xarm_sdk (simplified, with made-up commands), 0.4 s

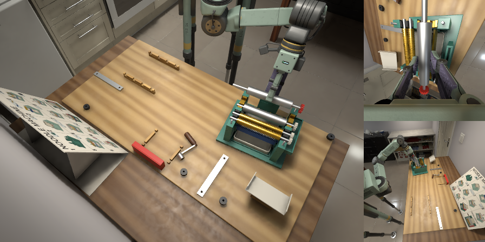R 668 196 189, 36 -15 -92, -86 32 -39, 27. Base. Camera 1196 -12 795, -54 -9 -83, -12 99 -3
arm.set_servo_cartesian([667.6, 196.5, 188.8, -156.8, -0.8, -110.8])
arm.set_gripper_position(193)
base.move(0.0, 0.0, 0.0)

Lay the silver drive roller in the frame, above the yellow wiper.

arm.set_servo_cartesian([671.8, 203.1, 152.2, -156.3, 0.0, -112.2])
arm.set_gripper_position(3)
base.move(-0.1, 0.0, 0.0)
